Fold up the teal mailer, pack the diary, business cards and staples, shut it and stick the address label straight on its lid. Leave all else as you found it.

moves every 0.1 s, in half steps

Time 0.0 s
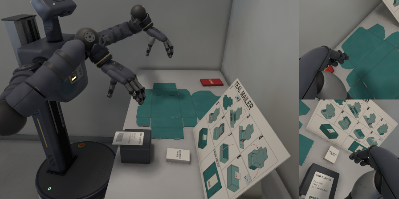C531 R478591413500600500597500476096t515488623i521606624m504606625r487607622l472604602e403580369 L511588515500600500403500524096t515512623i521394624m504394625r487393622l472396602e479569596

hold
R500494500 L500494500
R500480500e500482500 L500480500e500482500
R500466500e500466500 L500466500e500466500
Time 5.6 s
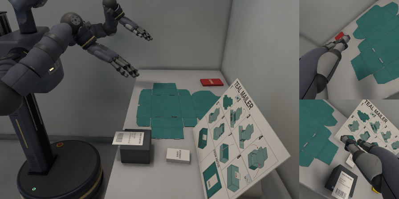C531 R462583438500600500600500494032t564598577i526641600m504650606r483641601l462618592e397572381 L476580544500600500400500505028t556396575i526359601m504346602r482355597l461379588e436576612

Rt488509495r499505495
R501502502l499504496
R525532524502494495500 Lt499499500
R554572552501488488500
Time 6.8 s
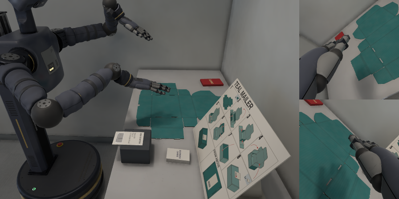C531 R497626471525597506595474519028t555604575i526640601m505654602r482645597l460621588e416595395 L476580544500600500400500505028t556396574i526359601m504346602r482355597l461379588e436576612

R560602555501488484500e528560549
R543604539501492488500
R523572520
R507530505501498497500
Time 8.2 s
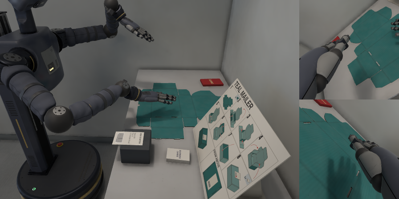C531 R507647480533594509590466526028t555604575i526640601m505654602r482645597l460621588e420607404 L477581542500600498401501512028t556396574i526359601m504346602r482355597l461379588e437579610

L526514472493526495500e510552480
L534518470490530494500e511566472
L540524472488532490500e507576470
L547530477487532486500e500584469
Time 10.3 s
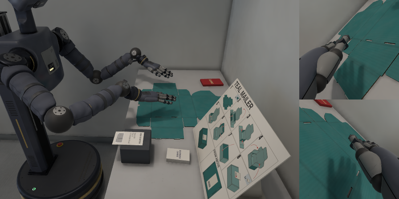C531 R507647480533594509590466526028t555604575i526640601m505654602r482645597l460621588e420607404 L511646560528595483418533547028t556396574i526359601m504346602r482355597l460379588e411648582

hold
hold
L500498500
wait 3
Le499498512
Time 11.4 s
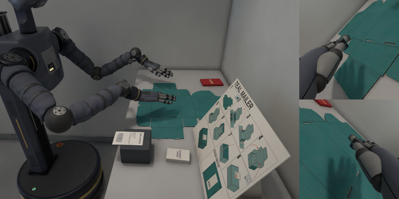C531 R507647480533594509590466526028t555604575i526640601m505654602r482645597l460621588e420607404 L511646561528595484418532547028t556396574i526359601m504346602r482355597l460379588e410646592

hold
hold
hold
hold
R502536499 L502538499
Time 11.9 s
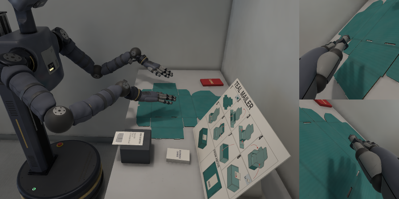C531 R507647480533594509590466526028t555604575i526640601m505654602r482645597l460621588e420607404 L511646560528595484418533547028t556396574i526359601m504346602r482355597l460379588e410644595

R503572496 L501574497
R502584495 L502582495
R503572496 L503570496
R501556497e496522511 L500556500
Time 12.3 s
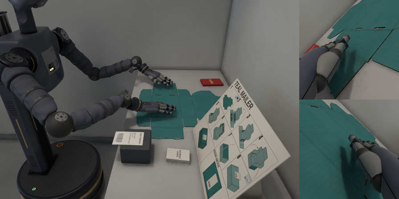C531 R507661479533594509590466526028t555604575i526640601m505654602r482645597l460621588e418615406 L511660560528595483418533547028t556396574i526359601m504346602r482355597l460379588e405648594

R496538500 L496540500
R475518503 L477522502
R451512504i501502497 L453512505503502501500i501499498m501503503
R439508507499502503500m500499502l500502498 L443508506i501499498m501503503r500501501
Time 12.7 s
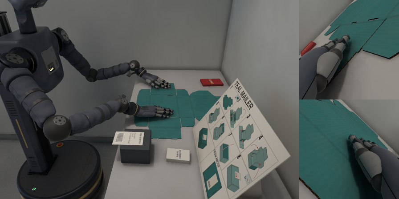C531 R502667479534593510590464525030t555604575i526643597m505655600r482645597l460621588e415618405 L507666560530594483419534548030t556396574i526357597m504345601r482355597l460379588e399651595

R436508507m500498502 L441508507502502504500i502500498m501503502r500500501
R436508507i501497503m499499501r500499501l500502497 L441508507m501501501
R438506506i502500498l499502497e479504484 L441508507i502500498
R438506506497502504500i502500498m500497503e481502485 L443506506502502504500i501503502m501502502r500500499
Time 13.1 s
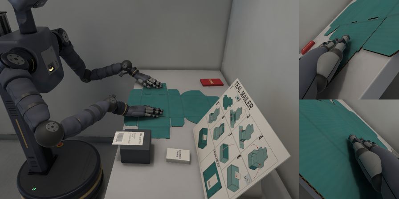C531 R491667481535593510590464524030t555604575i526644597m504655600r482645597l461622587e409621401 L496667561530594483419534548030t556396574i526356597m504345600r482354597l460379588e388653599

R436508507i503500497 L443506506i501500498
R437506508m500497503r501499502 L442506508i501500498
R438506506m500497504 L441506507503502505500i502499496m500502503r500501501
R438504506500500504500i500498500 L443506506i502499496
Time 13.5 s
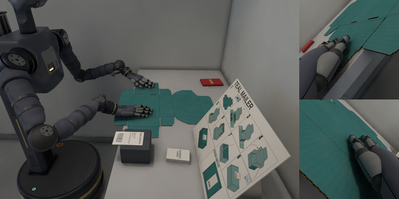C531 R478667482535593509590464524030t555604575i528644595m504655600r482646596l460622587e404623399 L484667563530594483420534548030t556396574i527356597m505346600r482354596l460379588e377654602

R436504507500502504500i499498502m501496505 L443506506502504504500l500498498
R438506506i499502499m501495505e480506492 L443504506i500500499m501504504
R443506506i499501501r501497503 L445504507i499501502m501504505l500498498
R462504503i499500502m501495506 L466504503i498502504m501505505r500501502l499498497
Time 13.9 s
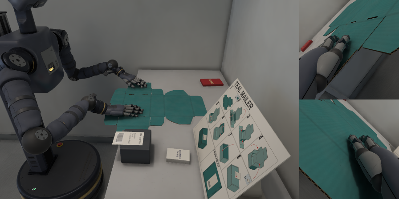C531 R464667483535593509591464522031t555604575i527645594m504654600r482646597l460622587e399625397 L470667564529594483420534550031t556396574i528356594m504345600r482354596l460377586e365653605

Ri499498504r500498502 Lm501505506r500502503l499498497
Ri500499502m501495506 Li499503504
Li500501502m501505506r501502502l500499498
R498504501m502495505l500502497 L498500501m501505506
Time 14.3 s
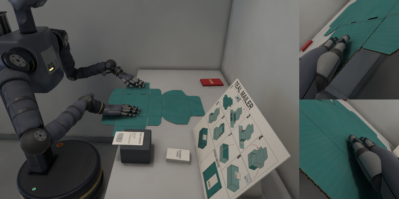C531 R462667483535593509591464523030t555604575i527644596m504654601r482645597l460622587e398625396 L469666564530594482420534550030t556396574i527357596m504346601r482355598l460377586e364653606

R492482506m502495506l500501498 L503472501502502504500e521498506
R482462513499502503500l500502497 L515442504502506504500m501505505l500499498e545492514
R459468534499508503500m501497503r500500499 L552446510498516501500m500501500r500499500l499498497e578482527
R433488555499512503500m499502497r500501499 L587470518496526497500i500499499m500497496r500499499e601472529
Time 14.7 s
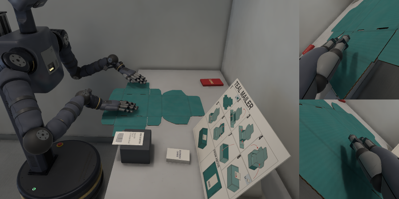C531 R457661487534594508592465520027t555604575i527643597m506649607r483644599l460622587e400627399 L474658565527594481423534554027t556396574i527357597m505351606r483356598l461379587e373651609

R423500566498512501500m499504495 L604488523496532495500e611468517
R423500566500512500500 L607490523496534495500m500497497e613466503
R422504565500512500500 L604490523494532496500e615462489
R431508558500512500500 L604492521493532495500
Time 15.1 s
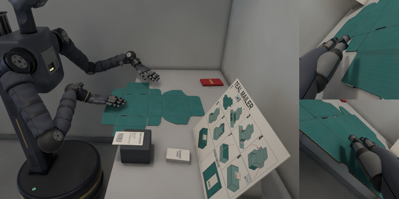C531 R443661499534594505593466512029t555604575i527643597m505653602r482645597l460622587e401641416 L494656569524593472438537569030t556396574i527356596m505347602r483355598l460379587e398643610

R458518536 L598498519495530494500
R485528514498502501500 L590502516497526495500
R498528501e497500499 L564522504498518496500
R499524498 L531550491499510498500
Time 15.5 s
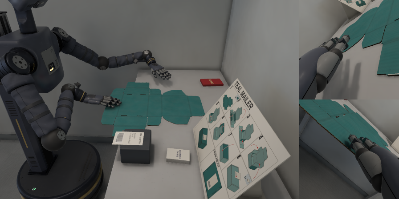C531 R435666506534594503593466508030t555604575i527643597m505654601r482645598l460622587e399646423 L515656572520591463456542579030t556396574i527356596m505347602r483355598l460378587e420631603

R502520499 L509554491
R500522500 L503526496
R500518500
Rm500498503
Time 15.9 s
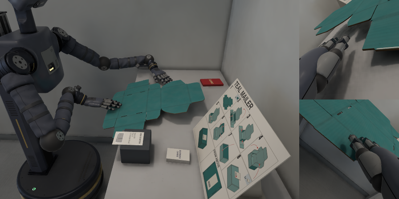C531 R435670506535594503593465509030t555604575i527643597m505655600r482645597l460622587e398646422 L516663571520591463457542580030t556396574i527356596m505347602r483355598l460378587e422631600

hold
Rm499497504
hold
Rm500497504
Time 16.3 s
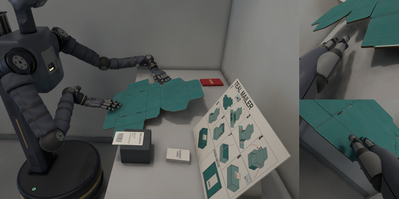C531 R435671506535594503593465509030t555604575i527643597m504655600r483645597l460622587e398646422 L516663571520591463457542580030t556396574i527356596m505347602r483355598l460378587e422632600

L500502500
Rm500496504
hold
Rm500495504
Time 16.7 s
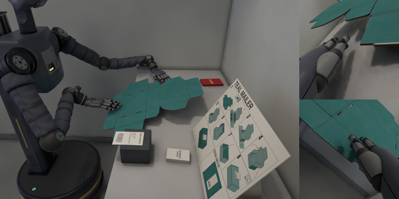C531 R435670506535594503593465509030t555604575i527643597m504654602r483645597l460622587e398646422 L516664571520591463457542580030t556396574i527356596m505347602r483355598l460378587e422632600

Rm500497502
hold
Rm500497503
hold
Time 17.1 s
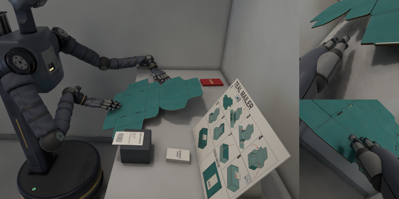C531 R435671506535594503593465509029t555604575i527643597m505653602r483645597l460622587e398646422 L516664571520591463457542580030t556396574i527356596m505347602r483355598l460378587e422632600

Rm499497503 L500500496
Rm499497503 L502500468
L502500437500502500500
Rm500498503 L505500420
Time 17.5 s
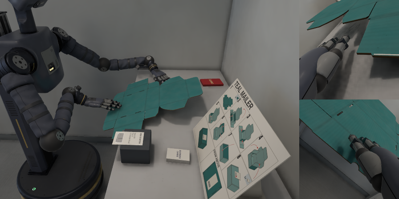C531 R435670506535594503593465509029t555604575i527643597m504652602r483645597l460622587e398646422 L517664566520591463457542580030t556396574i527356596m505347602r483355598l460378587e422633597

L507500419500502500500
Rm500497504 L515500426
Rm499498502 L522498431
Rm499499502 L527500436
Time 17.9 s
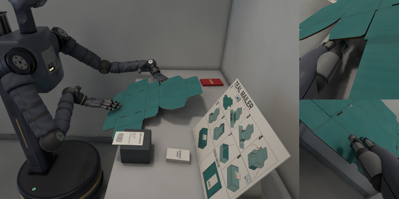C531 R435670506535594503593465509029t555604575i527643597m504652603r483645597l460622587e398646422 L520664547519591463458542581030t556396574i527356596m505347602r483355598l460378587e425634589

R500500500m500500501 L527500442
R496492502 L518500464
R494482505501502502500m499500500
R493470508
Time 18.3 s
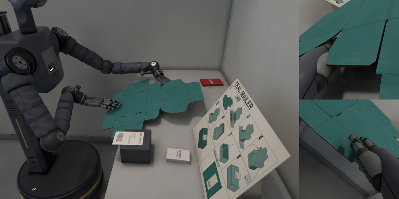C531 R434669506534594503594466508029t555604575i527643597m504652604r483645597l460622586e398646423 L524664539519591463458542581030t556396574i527356596m505347602r483355598l460378587e429631584

R497462508m500502497
R527458505500492500500m501501498e531482500 L500498500
R559462502500484500500e546462480 Li500501500
R585472501499476503500
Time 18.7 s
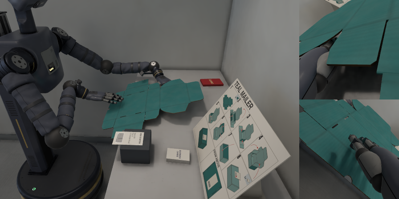C531 R440660508534594505593466513029t555604575i527643597m504653602r483645597l460622586e404643423 L524664539519591463458542581030t556396574i527357597m505347602r483355598l460378587e429631584

R599480503499470503500
R597490502501470502500
R585504501501476502500l500501498e526452467 Li500499500
R555522500501486502500l499502497
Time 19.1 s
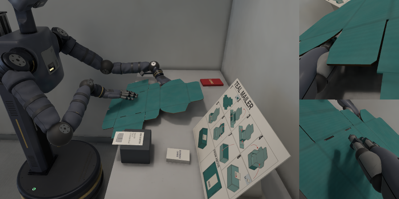C531 R460659508530595510589468533030t555604575i527643597m505653602r483645597l460622587e412632415 L524664539519591463458542581030t556396574i527357596m505347602r483355598l460378587e429631584

R524538499
R505548497500498500500l499502497 Li499501501
R503546496
R502536499499500503500m500498503r500499501
